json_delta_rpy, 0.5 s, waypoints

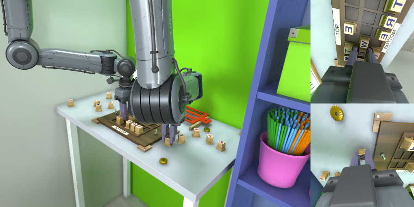R 289 -158 28, 0 0 -100, -17 99 0, 20. L 300 67 41, 0 1 -100, -100 5 0, 30. Base. Camera -340 -587 495, 72 57 -40, 63 -77 4

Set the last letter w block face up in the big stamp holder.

{"right": {"position": {"x": 0.3, "y": 1.4, "z": 16.8}, "grip": 0.00}, "left": {"position": {"x": 0.1, "y": 0.4, "z": 13.2}}, "base": {"forward": -0.1, "left": 0.0, "turn_left": 0.0}}
